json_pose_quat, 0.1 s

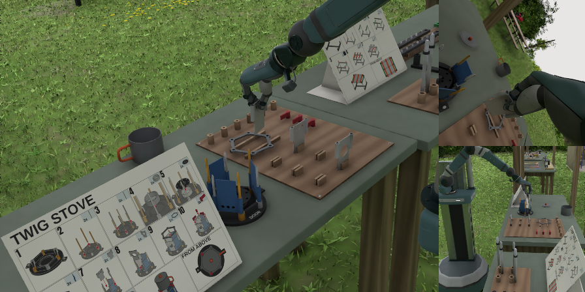R 100 682 211, 25 19 -95, -27 96 12, 0, tips 15 41 125, 21 54 125, 4 52 125. Base. Camera -777 -35 737, 62 61 -49, 66 -75 -10
{"arm": {"position": [0.100, 0.682, 0.211], "rotation": [0.140, -0.124, 0.979, 0.080], "gripper": 0.000, "thumb": [0.015, 0.041, 0.125], "index": [0.021, 0.054, 0.125], "middle": [0.004, 0.052, 0.125]}, "base": [0.000, 0.000, 0.000]}

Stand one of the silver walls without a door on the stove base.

{"arm": {"position": [0.070, 0.695, 0.225], "rotation": [0.137, -0.141, 0.977, 0.086], "thumb": [0.016, 0.052, 0.121], "index": [0.020, 0.048, 0.123], "middle": [0.004, 0.048, 0.124]}}
